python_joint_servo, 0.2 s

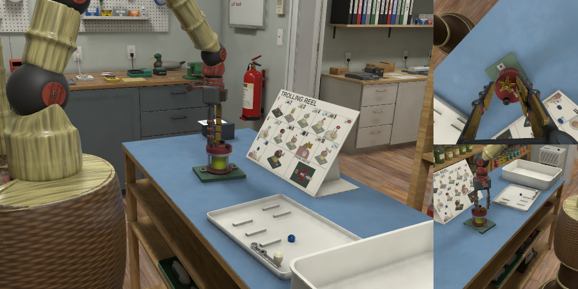R joints -18 21 32 82 0 44 65, 612 191 144, 0 0 -100, 73 69 0, 50. Torso joints 269. Camera -143 -969 553, 53 79 -30, 84 -55 2
arm.servo_j([-0.316, 0.374, 0.551, 1.437, -0.001, 0.772, 1.128])
arm.gripper.move(0.050)
torso.move(0.269)

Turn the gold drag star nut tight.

arm.servo_j([-0.314, 0.378, 0.549, 1.433, -0.001, 0.775, 0.646])
